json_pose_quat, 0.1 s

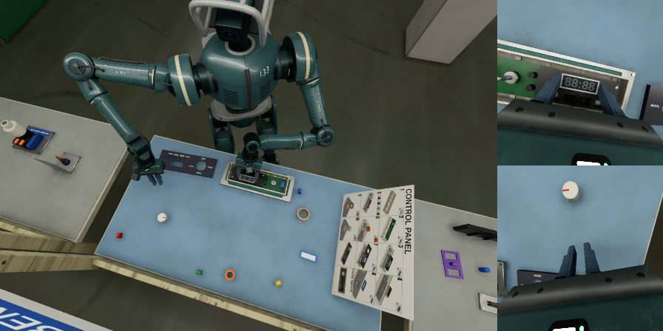R 277 -449 925, 34 -5 -94, -16 -99 0, 16. L 330 -60 869, 34 -19 -92, -49 -87 0, 69. Base. Camera 698 -118 1873, -39 7 -92, 23 97 -2
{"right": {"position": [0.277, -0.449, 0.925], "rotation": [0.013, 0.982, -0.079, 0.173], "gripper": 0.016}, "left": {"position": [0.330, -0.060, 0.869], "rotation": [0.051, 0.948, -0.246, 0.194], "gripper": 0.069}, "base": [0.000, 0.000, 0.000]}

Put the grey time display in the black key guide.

{"left": {"position": [0.330, -0.060, 0.868], "rotation": [0.051, 0.949, -0.246, 0.189], "gripper": 0.084}}
